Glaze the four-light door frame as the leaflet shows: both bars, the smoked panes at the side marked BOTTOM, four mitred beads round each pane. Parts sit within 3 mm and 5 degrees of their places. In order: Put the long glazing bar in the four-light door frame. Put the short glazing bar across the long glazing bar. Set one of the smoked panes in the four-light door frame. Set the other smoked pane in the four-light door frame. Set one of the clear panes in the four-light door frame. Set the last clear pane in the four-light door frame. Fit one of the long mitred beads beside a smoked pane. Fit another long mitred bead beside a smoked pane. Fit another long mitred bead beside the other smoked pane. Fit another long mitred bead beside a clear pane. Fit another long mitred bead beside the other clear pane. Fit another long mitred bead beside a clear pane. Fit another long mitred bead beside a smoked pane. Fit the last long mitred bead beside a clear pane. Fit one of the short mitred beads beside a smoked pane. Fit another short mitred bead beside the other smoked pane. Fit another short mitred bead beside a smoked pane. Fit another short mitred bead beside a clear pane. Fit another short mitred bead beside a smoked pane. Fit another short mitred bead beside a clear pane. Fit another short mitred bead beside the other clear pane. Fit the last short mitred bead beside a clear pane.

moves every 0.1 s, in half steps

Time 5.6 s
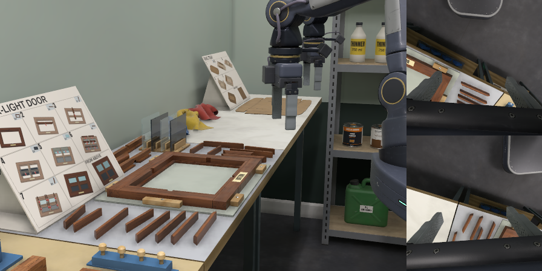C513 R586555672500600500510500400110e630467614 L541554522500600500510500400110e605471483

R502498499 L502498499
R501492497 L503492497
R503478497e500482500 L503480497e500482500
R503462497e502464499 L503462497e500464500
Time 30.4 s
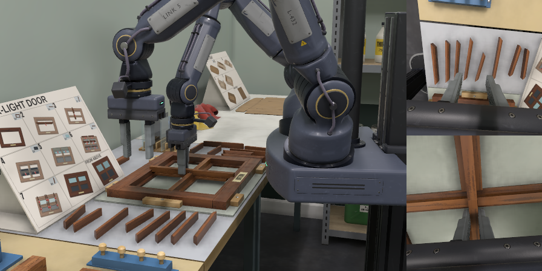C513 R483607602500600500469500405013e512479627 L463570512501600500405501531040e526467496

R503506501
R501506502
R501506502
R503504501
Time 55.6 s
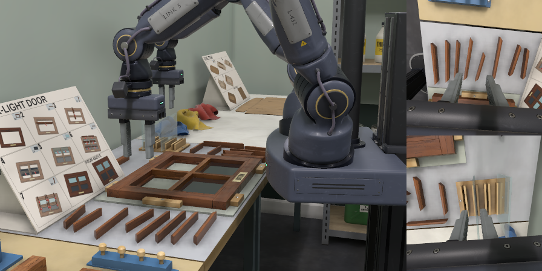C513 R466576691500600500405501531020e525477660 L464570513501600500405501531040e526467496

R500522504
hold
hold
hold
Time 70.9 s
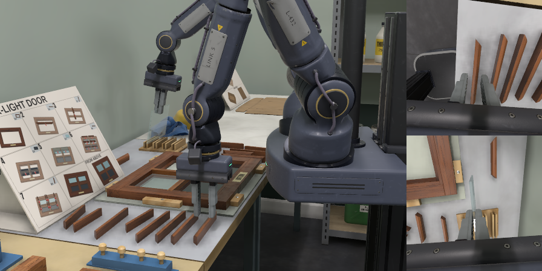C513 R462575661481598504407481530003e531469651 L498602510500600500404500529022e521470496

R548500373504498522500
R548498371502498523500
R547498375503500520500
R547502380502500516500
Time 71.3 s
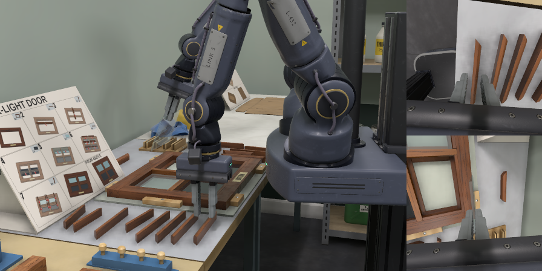C513 R471575635466594507411466529003e540460637 L498602510500600500404500529022e521470496

R538510402502500510500
R526518433500500504500
R516528464
R508530488
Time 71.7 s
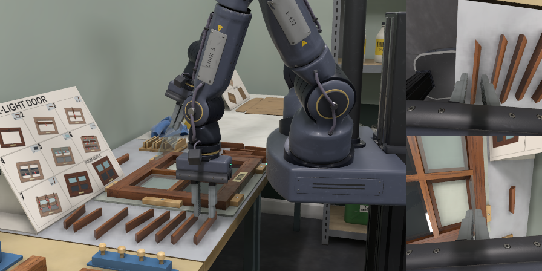C513 R475579623463593507412463529003e541459623 L498602510500600500404500529022e521470496

R504520499
hold
hold
R503498501501500502500
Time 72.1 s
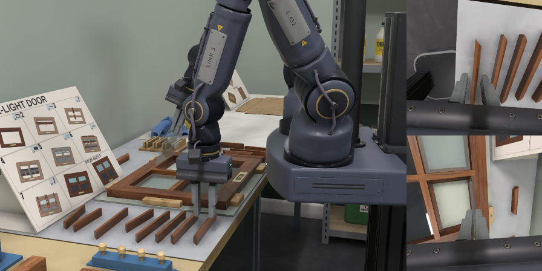C513 R476581623463593506412463529003e538460621 L498602510500600500404500529022e521470496

hold
hold
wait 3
R501498504
hold
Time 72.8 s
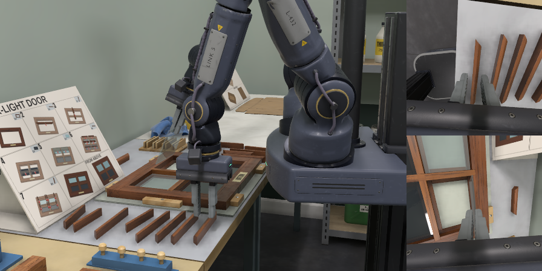C513 R476582623463593507412463529003e538460621 L498602510500600500404500529022e521470496

hold
hold
R502504499
R503510501
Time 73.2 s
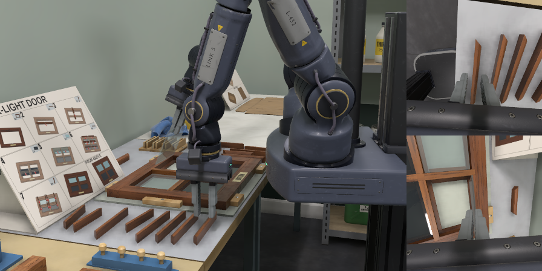C513 R476582623463593507412463529003e538460621 L498602510500600500404500529022e521470496

R503512503
R504508505
R503506501504502500500
R501508497506502500500
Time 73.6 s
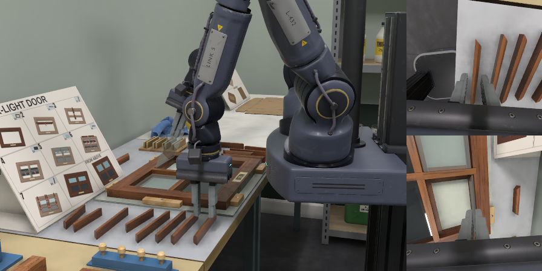C513 R476584623463592508412462529003e536462619 L498602510500600500404500529022e521470496

R500506496506502498500
hold
hold
hold
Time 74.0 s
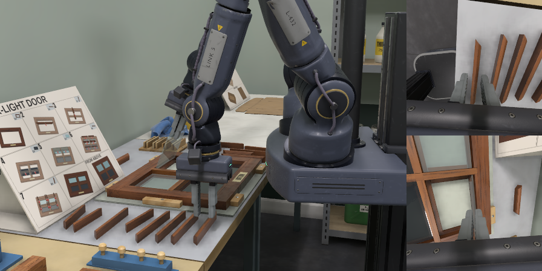C513 R475585623464593510412463529003e535462615 L498602510500600500404500529022e521470496

R502504499503500501500
R501508497504500500500
R499510498
R498508501500500500531
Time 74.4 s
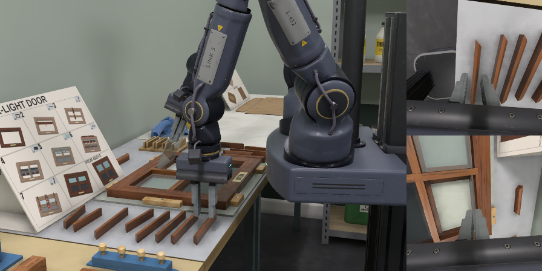C513 R475587622464593512412462528003e534464612 L498602510500600500404500529022e521470496

R501506502
hold
hold
hold
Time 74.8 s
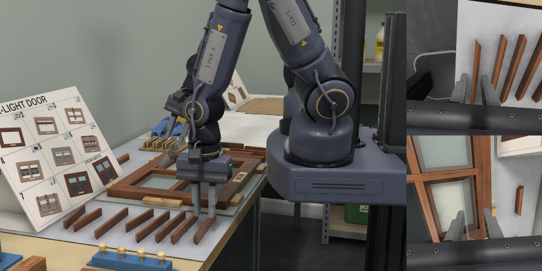C513 R475588622464593511412462529034e533464612 L498602510500600500404500529022e521470496

hold
hold
R508502499
R518506496
R529514491499500496500
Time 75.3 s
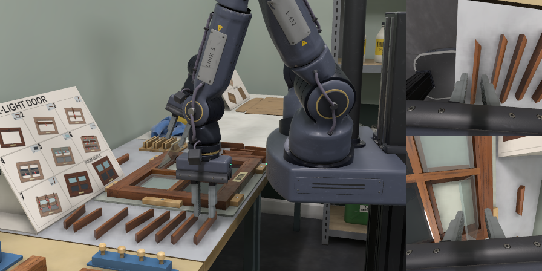C513 R476588622464593512412462529034e533464611 L498602510500600500404500529022e521470496

R534520489497500493500
R537528490496500489500
R533532492497500486500
R529534493497500486500
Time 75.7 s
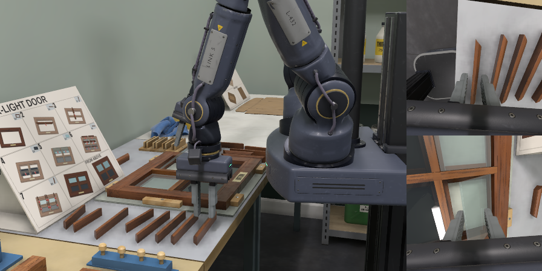C513 R483594620471595510409469529034e530466611 L498602510500600500404500529022e521470496

R523536493495500487500
R518534496495500487500
R512530498496500489500
R508524499497500493500
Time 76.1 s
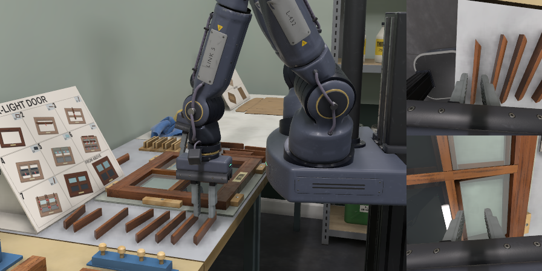C513 R487601618480598507407479530035e524470614 L498602510500600500404500529022e521470496

R506518500499500496500
R506510500499500498500
R506504500
R506498500
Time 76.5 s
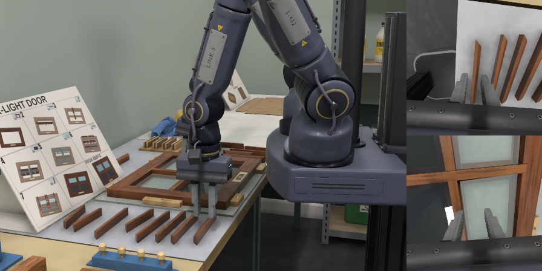C513 R488604618482598506407481530034e521472614 L498602510500600500404500529022e521470496

R508496499
R508484499
R506476500e522482518
R504478500
